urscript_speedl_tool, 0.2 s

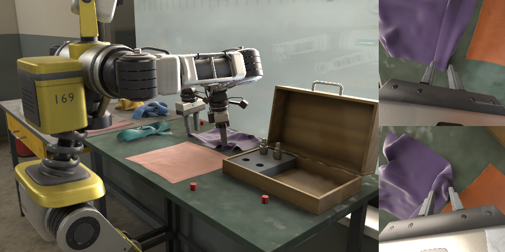R 120 412 1227, 14 98 10, -1 11 -99, 34. L 9 413 1370, 8 99 7, -78 11 -62, 31. Base. Camera 1207, 0 28 96, 100 1 0

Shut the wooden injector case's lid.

speedl(in_tool([0.018, -0.012, -0.138, 0.00, 0.00, 0.00]), a=5) # right
rq_move(177) # right
speedl(in_tool([-0.001, -0.015, -0.152, 0.00, 0.00, 0.00]), a=5) # left
rq_move(184) # left
set_base([0.000, 0.000, 0.00])
